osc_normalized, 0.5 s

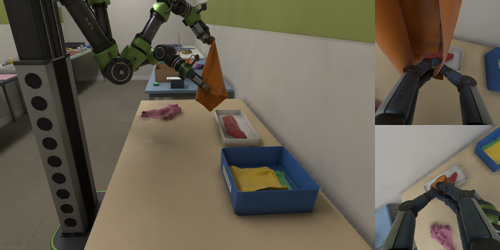R 588 29 447, 64 -5 -77, -40 -88 -27, 0, tips 0 -7 145, 12 6 147, -12 4 147. L 574 -15 246, 75 13 -65, 17 -99 0, 0, tips 0 7 145, 12 -2 147, -12 -2 146. Base. Camera 438 -1074 524, 5 91 -40, 100 -5 0

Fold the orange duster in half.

[0.000, 0.000, 0.000, 0.000, 0.000, 0.000, 1.00, 0.000, 0.000, 0.000, 0.000, 0.000, 0.000, 0.000, 0.000, 0.000, 0.000, 0.000, 0.000, 0.000, 0.000, 0.000, 1.00, 0.000, 0.000, 0.000, 0.000, 0.000, 0.000, 0.000, 0.000, 0.000, 0.000, 0.000, 0.000]
